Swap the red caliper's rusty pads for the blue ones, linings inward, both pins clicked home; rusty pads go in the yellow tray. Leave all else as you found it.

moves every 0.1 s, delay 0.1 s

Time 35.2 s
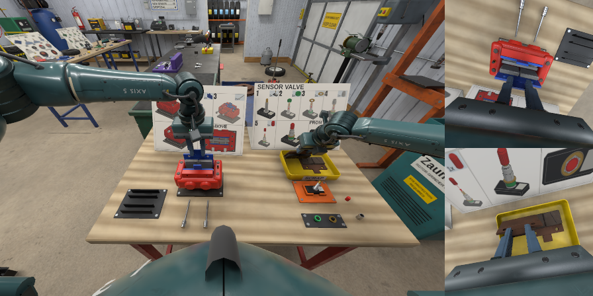C542 R580604362501588548600500498026e623536277 L480589340500600502400500499025e416520303

hold
hold
hold
L501499501
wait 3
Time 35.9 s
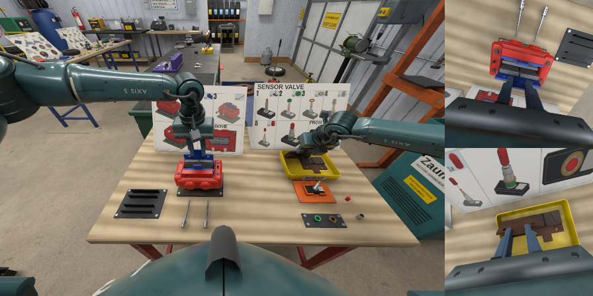C542 R580604362501588548600500498026e623536277 L480589340500600502400500499025e416520304

R500507493495500501500 L500506501
R500511487491500501500 L500513501499501500500
R500514485489500501500 L500515501
R500514488489500501500 L500513501
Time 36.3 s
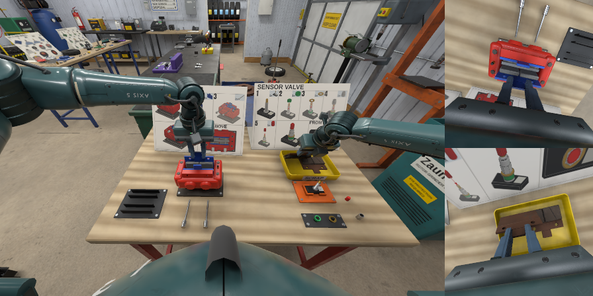C542 R580606359501591542600500498026e623536278 L480593340500600501400500500025e416522304

R500515489489500501500 L500510501
R500518488486500501500 L500508501
R500520489486500501500
R500517492489500501500 L500501501
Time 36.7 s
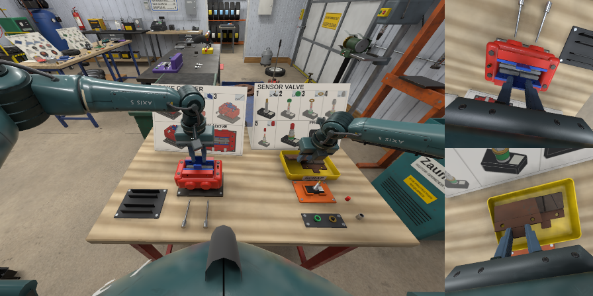C542 R580611355501596528600500498026e621536280 L480597340500600501400500500025e416524305

R500517492490500501500e492501509
R500517493490500501500
R500512495493500500500
R500506497496500500500
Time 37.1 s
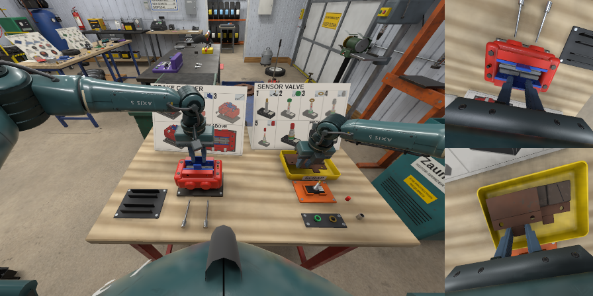C542 R580617352500599516600500498026e618537283 L480597340500600501400500500025e416524305

hold
hold
R500499500500500500500
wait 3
R500500501500500500516 L501500501500500500517
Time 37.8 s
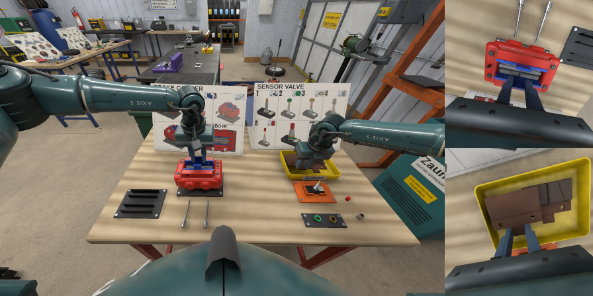C542 R580617352501599515600499498026e618537284 L480597340500600500400500500025e416524305

hold
R500501500
hold
hold
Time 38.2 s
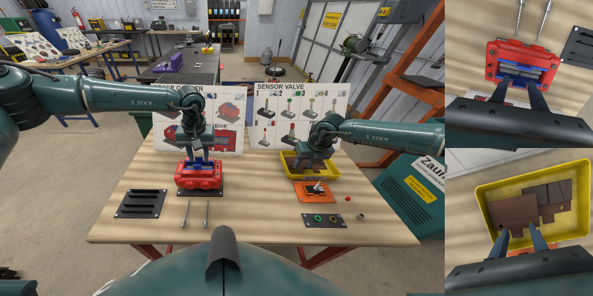C542 R580617352501599515600499498042e618537284 L480597340500600501400500500042e417524305

hold
R500496500 L500495499
R500485499499500501500 L500482500
R499475498 L498472500500499500500
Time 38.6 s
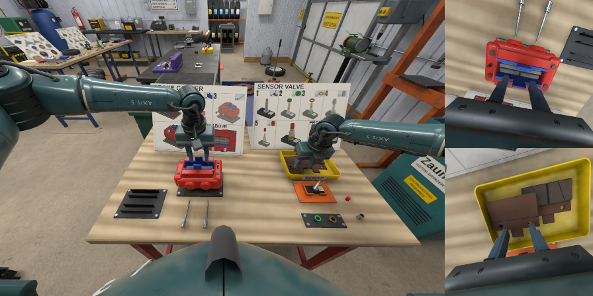C542 R580617352501599515600499498041e618537284 L480596340500600500400500500042e416524304

R494469496499500500500 L492469498
R485470491499500500485 L483473494500498500500
R473481483498500500500 L468484490500497500500
R463492476498500500500 L456493486499496500500
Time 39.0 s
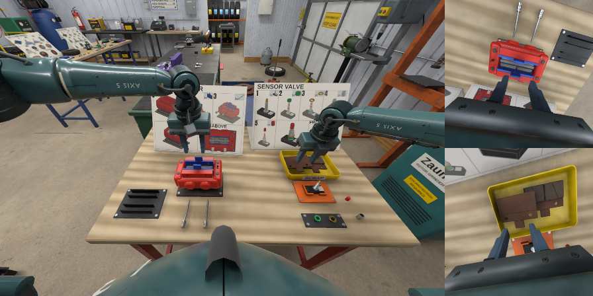C542 R577605350500599513600500498040e619533282 L476584339500600501400500498042e412518301

R457498473498500500500 L450497485499495500500
R456500472497500500500e488494513 L448498484500495500500
R456501471497500500500e486495515 L447498483500495501500
R455500471497500500500e483496517 L447497483500495501500
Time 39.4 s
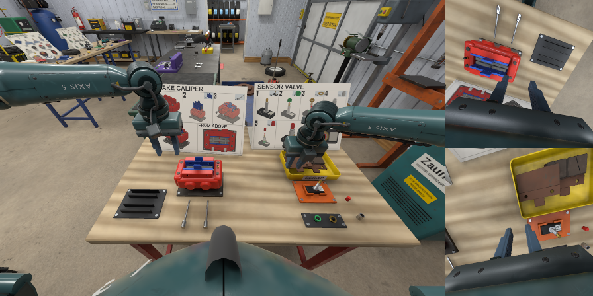C542 R560603338500600510600500498027e616531285 L456582333500600501400500492042e395519290

R455500471497500501500e481498518 L449497484499495500500
R455500472497500501500e478496519 L453498486499496500500
R456500472497500500500 L463498489500497500500
R456500471497500500500 L475499492500498500500
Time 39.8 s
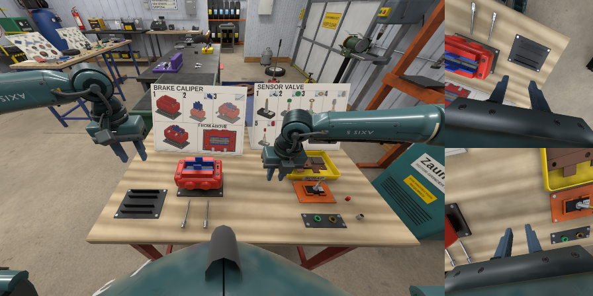C542 R541603325500600506600500498027e608529293 L434581325500600500401500485042e380522274

R455500471 L488499496
R455502472497500501500
R455504473497500501500
R455507475497500501500
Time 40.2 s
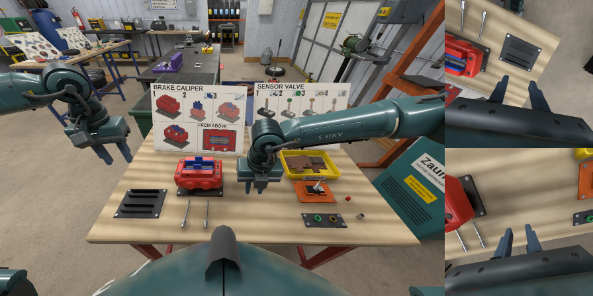C542 R521603312500600502600500498027e593529302 L427580323501600500401501483042e376524268

R454510477497500501500
R454514479496500500500e451510514
R454515481496500500500 Le501495500
R459514483497500501500
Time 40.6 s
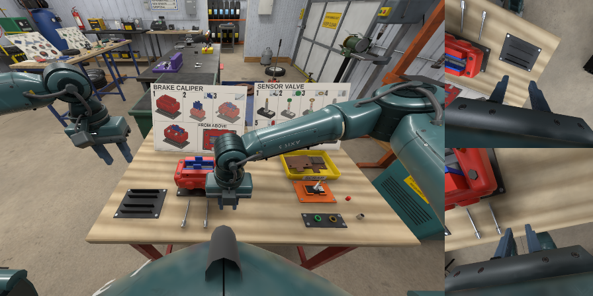C542 R502607302500600497600500498027e574532309 L428580323500600500401500483042e376524268

R468511487498500501500
R479508491
R490504496
hold
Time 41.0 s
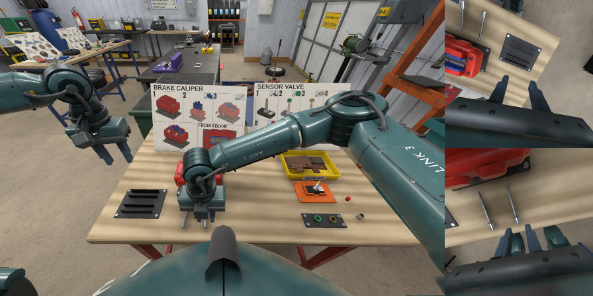C542 R487613296500600493600500498027e559537311 L428580323500600500401500483042e376523268

R500500500
hold
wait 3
L499500500
hold
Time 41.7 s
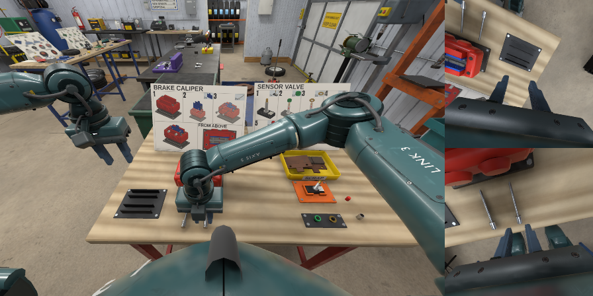C542 R487613296500600493600500498027e558538311 L428580323500600500401500483042e376523268

hold
hold
R501510501500499500500
R502519501500498500500
R501521500
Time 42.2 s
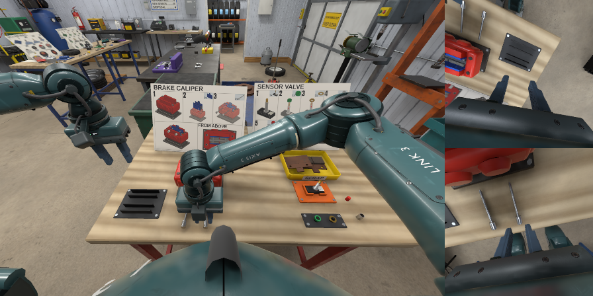C542 R487615296500600494600500499027e558538311 L427580323500600500401500483042e376523268

R501519500
R500518500
R500516500
R500509500
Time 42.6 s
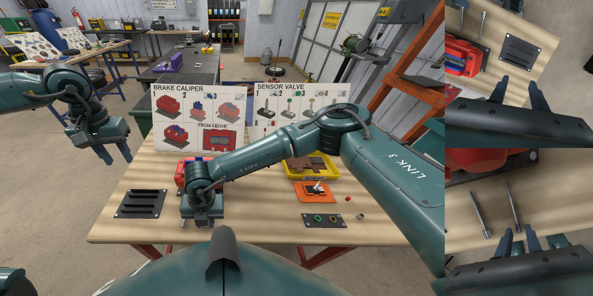C542 R487623296500600493600500500027e558543311 L427580323500600500401500483042e376523268

hold
R500500500
R500500500500499500473
hold
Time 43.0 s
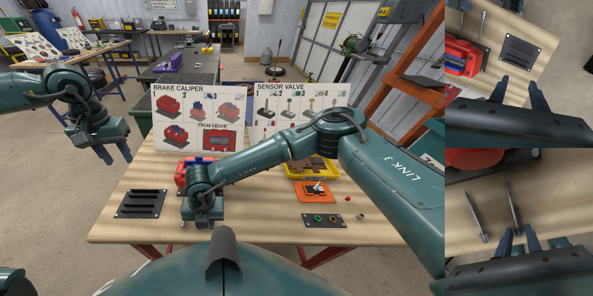C542 R487626296500600494600500500026e557545311 L427580323500600500401500483042e376523268

hold
hold
hold
hold
R500491500
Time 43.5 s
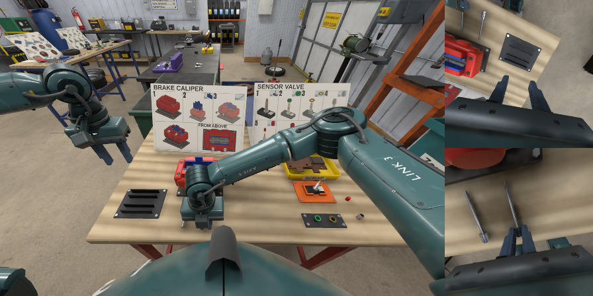C542 R487626296500600493600500501013e557545311 L427580323500600500401500483042e376523268

R500480500
R500469500502501500500
R499463499503501500500
R498461500503501500500
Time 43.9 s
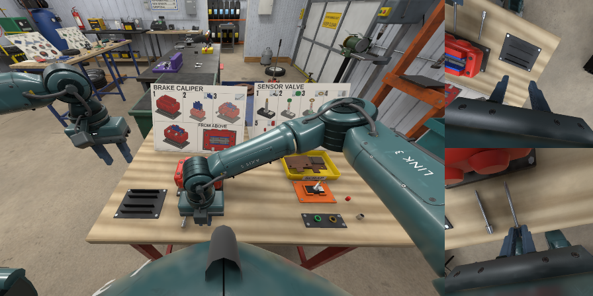C542 R487616296500600495600500500013e558540311 L427580323500600500401500483042e376523268

R498464501503501500500
R500473505
R500484510
R500494514
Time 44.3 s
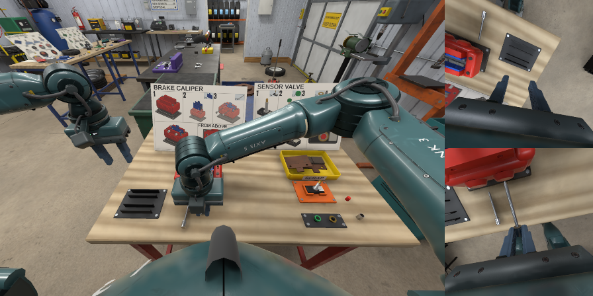C542 R487602297500600499600500499013e559531311 L427580323500600500401500483042e376523268

R500498515
R501500509501501500500
hold
hold
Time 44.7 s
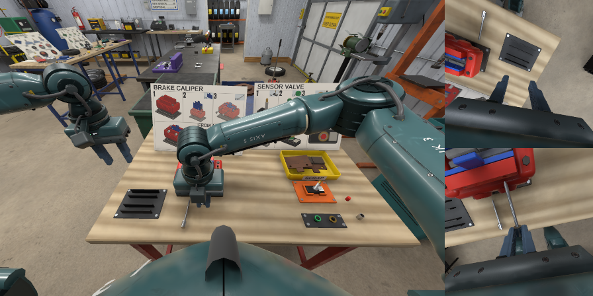C542 R487601302500600499600500498013e561531311 L427580323500600500401500483042e376523268

hold
hold
R499499502500499500500
R499499504500499499500
R499499505
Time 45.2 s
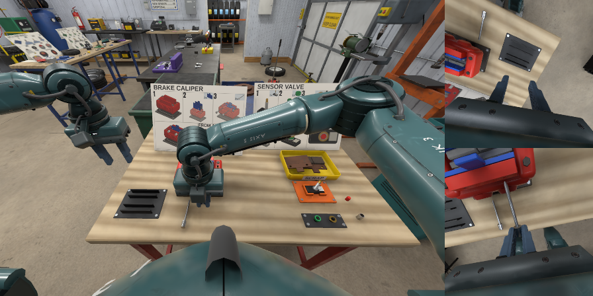C542 R487601302500600499600500499013e560531311 L427580323500600500401500483042e376523268

R500500506
R500500506
R500500500500500500500
hold
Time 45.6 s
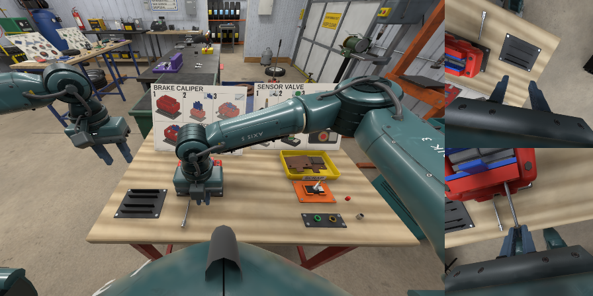C542 R487601304501600499600499499013e560531311 L427580323500600500401500483042e376523269

hold
hold
hold
hold
R501500497501500501500
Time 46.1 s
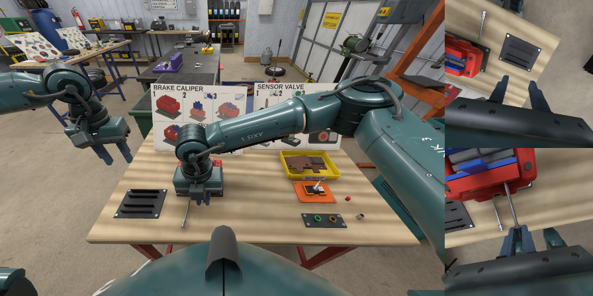C542 R487601303501600499600499499013e560531311 L427580323500600500401500483042e376523268

R502500495501501501500
R502500496
hold
hold
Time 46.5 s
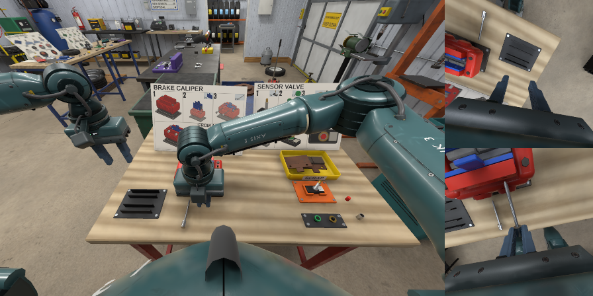C542 R487601302500600500600500498013e561531311 L427580323500600500401500483042e376523268

hold
R500500502
R500500504
R500500505
R500500505
